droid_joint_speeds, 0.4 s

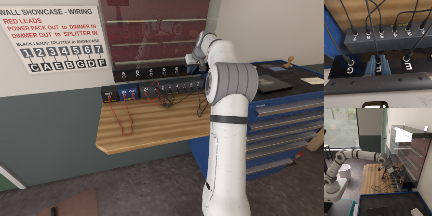R joints 12 31 61 13 55 -24, 785 -110 164, 57 7 -82, -13 99 0, 11. Torso joints 283. Base. Camera 11 140 480, 80 -9 -59, -11 -99 0

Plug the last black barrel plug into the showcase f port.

[0.00, 0.00, 0.01, 0.00, -0.01, 0.00, 0.80, 0.000, 0.000, 0.000, 0.000]
